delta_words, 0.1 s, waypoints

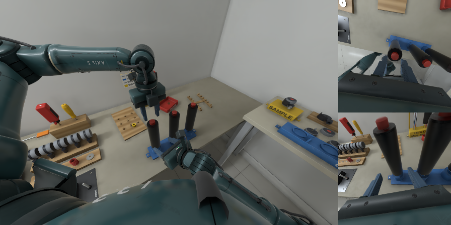R -25 444 262, -58 51 64, 74 0 67, 70. L -70 312 315, 0 100 -1, 86 1 51, 40. Base. Head 15 43. Camera 600, 0 69 73, 100 0 0

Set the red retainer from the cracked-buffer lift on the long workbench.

R right 0 tipaway 0 L right 0 ccw 1 B500500500 E499500
